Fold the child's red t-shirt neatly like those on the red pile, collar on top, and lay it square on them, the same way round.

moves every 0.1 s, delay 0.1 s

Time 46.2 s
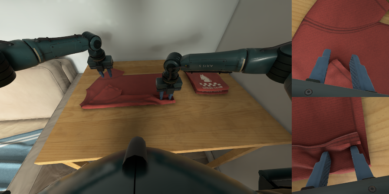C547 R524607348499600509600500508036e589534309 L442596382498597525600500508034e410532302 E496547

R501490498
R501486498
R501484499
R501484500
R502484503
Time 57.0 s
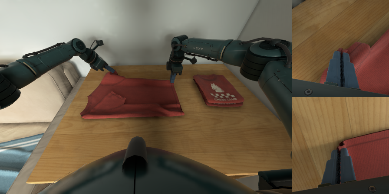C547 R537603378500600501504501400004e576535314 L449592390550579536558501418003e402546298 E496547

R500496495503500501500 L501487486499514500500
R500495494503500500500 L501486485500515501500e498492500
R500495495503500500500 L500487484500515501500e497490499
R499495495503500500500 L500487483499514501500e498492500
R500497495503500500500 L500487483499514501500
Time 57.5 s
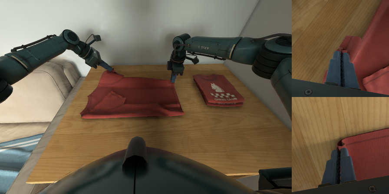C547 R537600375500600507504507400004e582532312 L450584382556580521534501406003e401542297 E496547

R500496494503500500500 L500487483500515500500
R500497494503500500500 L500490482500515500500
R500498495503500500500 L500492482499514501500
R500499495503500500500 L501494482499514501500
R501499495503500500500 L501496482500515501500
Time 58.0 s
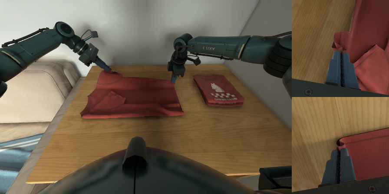C547 R537598372500599513504513401004e587530310 L450579372559581505508500400003e400541296 E496547

R500499495504500500500 L500500482500515501500
R500500495505500500500 L500503483500515502500
R500501495505500501500 L500506482500515502500
R501502495505500501500 L501508482500515502500
R500502495506500500500 L500510482500515502500
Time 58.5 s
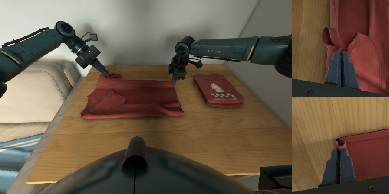C547 R537598369499598521504521402004e592529308 L450581362556582489480501402003e399542296 E496547

R500502494506500500500 L500511482500515502500e498501497
R500502495505500500500 L500511482501515501500
R500502495505500500500 L500511482501515501500
R500503495506500500500e506497496 L500512483500515502500
R501503495506500500500e507496495 L500512484500514502500
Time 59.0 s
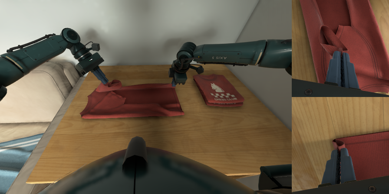C547 R537600366499595531504531405004e596528305 L450587353548584476454501411003e398544295 E496547

R501503496506500500500 L501511485501513502500
R500502496506500501500 L500511485501512502500
R500502496506500500500 L501510486501511502500
R500503496506500500500 L501510487501511502500
R500504496505500500500 L500511488502511502500
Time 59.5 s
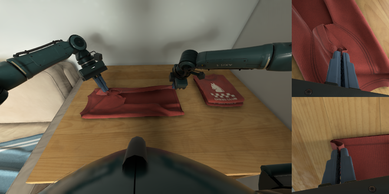C547 R537601364499591542504542409004e599528303 L451593345538586468435500424003e398546295 E496547

R501504496505500500500 L500511488502511502500
R501504496506500500500 L501511488501511502500
R501504496506500501500 L501510489501510501500e499500499
L500506493501507501500
R500501499501500500500
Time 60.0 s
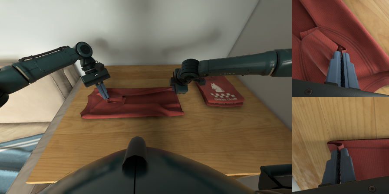C547 R537603362498587550503550413004e601530302 L451598339530588464423500437003e397546294 E496547

L500501500
hold
hold
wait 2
R500500499 L500501498
R500501498501500500500 L500502495500501500500
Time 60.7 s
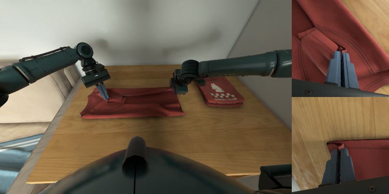C547 R537603362498587550503550413004e601530302 L451599339529588464422500437003e397547294 E496547

R500501497 L500503493501502500500
R500502496501500500500 L501504492501503501500
R500502496 L501505491501503501500
R501502496501500500500 L501505490501503501500
R501502495 L501505490501503501500
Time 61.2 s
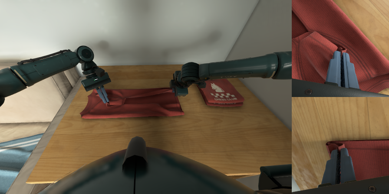C547 R537604360498586551503551414004e602530301 L451601335527589464420500440003e395548292 E496547

R500502495501500500500 L501505491501503501500
R500502496 L500505491501503501500
R500502496501500500500 L500504492
R501502496501500500500 L501504493501502500500
R501502497 L501503494501502500500
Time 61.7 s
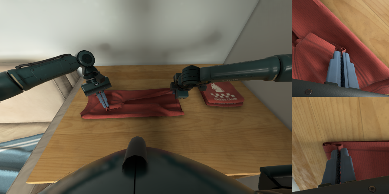C547 R537605358498585553503553415004e603531301 L452603330524590465417500444003e392548291 E496547

R500501498
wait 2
L500500500
hold
R500500501 L500500504
L500500507
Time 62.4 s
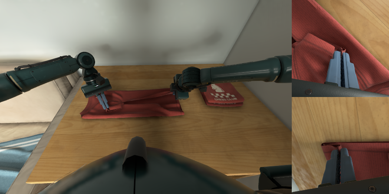C547 R537605357498585553503553415004e603531301 L452604330524591465417501445003e392549290 E496547

R500501501 L500499508
R500501501 L500499508
L500500507
L500500505
L500500503
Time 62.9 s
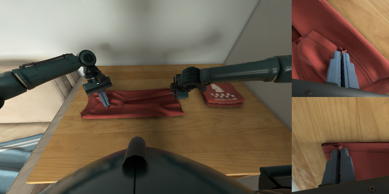C547 R537606358498585553503553415004e603532301 L452604333524591465417500445003e395549292 E496547

R500500500500500500510 L500500502500500500510
R500500500500500500505 L500500501500500500505
R500500499500500500508 L500500501500500500512
R500499498 L499500500
R501499497500500500505 L499500500500500501519
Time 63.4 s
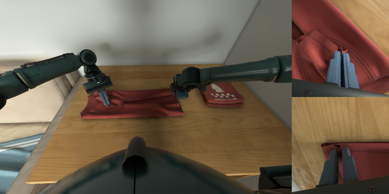C547 R537606357498585553503553415015e603531301 L452603334524591465417500445004e395549293 E496547

R500499495498500500500 L498500499
R500499492496500500503 L498500498500500500510
R500499489495500500500 L496500497
R500499487495500500503 L495499496
R500499488494500500500 L495499497
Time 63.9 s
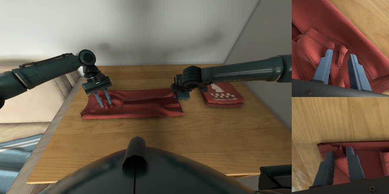C547 R538605353498588548503548412025e604531300 L450603333523591465417500445027e394549291 E496547

R501498489494500500500e500493499 L496498498e496495498
R501496491493500499500 L496496499502501501500
R500494491492500499503 L496493499504500503503
R500489492491500500500 L496490499505500503500
R500484493491500500500 L496486500505500503500
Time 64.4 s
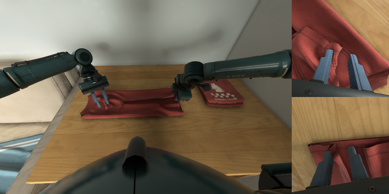C547 R538603348499593536504536407028e604527299 L448601332521593468417500445030e391545290 E496547

R501479494491500500500 L495481501505500503500
R501477493491500499503 L495478502504500503500
R500473494492500499500 L496475502504500503500
R499473495492500500500 L497475502504500503500
R500483498495500500500 L498484501503500502500
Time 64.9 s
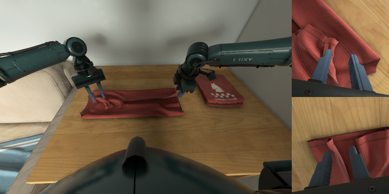C547 R538590344499598521504521402031e604521298 L446589333516596477417500445030e389540288 E496547

R500495500498500500500
R500500500
hold
L501501501500501500503
L506504510503505501500
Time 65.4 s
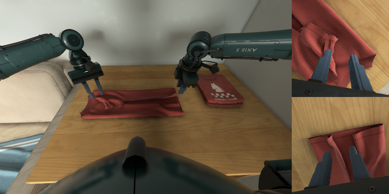C547 R538587344499598517504517402031e604521298 L446587333514597478416500445030e389539288 E496547

L512508519505508502503
L514510522506510503500e519498516
L512511520507511503500
L510510518507511503500
L508511515507511502503
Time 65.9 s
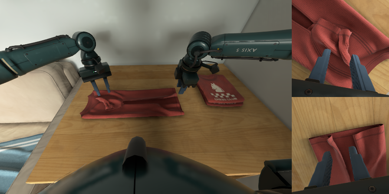C547 R538587344499598517504517402031e604521298 L451591343507599486408501460035e398539295 E496547

L507511512507510502500
L505512509507510503500
L504512507507511503500
L502513504506510502500
L500514501504506501500
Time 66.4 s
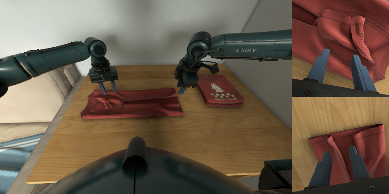C547 R538588344499598517504517402031e604521298 L454598348500600498402500479038e400541297 E496547

L498515498
L497514496
L496511495
L494506495
L493503494
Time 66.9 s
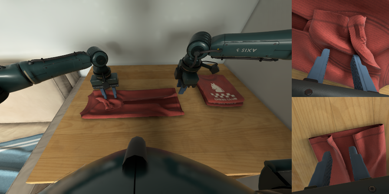C547 R538588344499598517504517402031e604521298 L453605347500600500402500482038e398544295 E496547

L492501492
L490501490
L489500489
L489500489e488496491
Re499497500 L489500490
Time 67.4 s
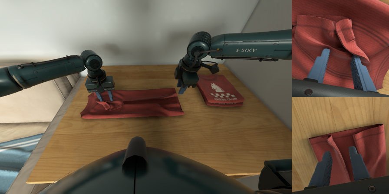C547 R538587344499598517504517402031e604521298 L448605342500600500402500482038e392544291 E496547

L488500490
L488500490
L488501490
L487500490
L487500490
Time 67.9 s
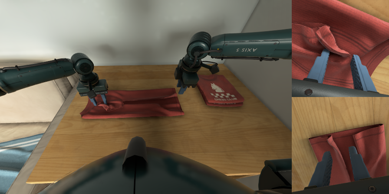C547 R538588344499598517504517402031e603520298 L441605336500600500402500482038e386543285 E496547

L487500490
L489499491
L491499494
L494499496
L496497498502501500500
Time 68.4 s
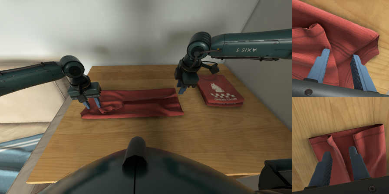C547 R538588344499598517504517402031e603520298 L435605332500600500402500482038e381543280 E496547

L498494500504502501500
L499488501505502501500
L500483500504502501500
L499479500504502500500
L499476501504503500500
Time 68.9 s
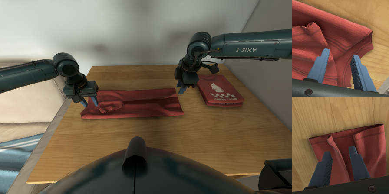C547 R538588344499598517504517402031e603520298 L435599332499600507401500486038e379540277 E496547

L499473501505503501500
L501473501504502501500
L500483501
L500494500501500500500
hold
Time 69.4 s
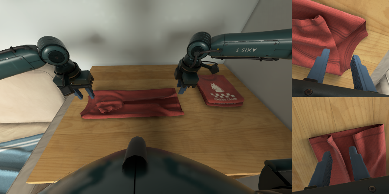C547 R538588344499598517504517402031e603520298 L434588332498599513401500489038e378537276 E496547

L500501500
hold
hold
R499500500
R496500498499501502500
